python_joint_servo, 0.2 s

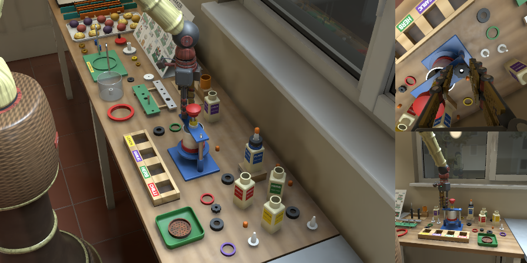R joints 1 25 32 82 0 41 16, 643 -7 1035, 0 0 -100, 30 96 0, 33. Torso joints 378. Base. Camera 516 -1274 2001, 10 76 -64, 99 -12 1
arm.servo_j([0.013, 0.431, 0.559, 1.433, 0.001, 0.713, 0.286])
arm.gripper.move(0.033)
torso.move(0.378)
base.move(0.000, 0.000, 0.000)

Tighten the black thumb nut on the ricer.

arm.servo_j([0.012, 0.434, 0.558, 1.431, 0.000, 0.714, 0.253])
arm.gripper.move(0.021)
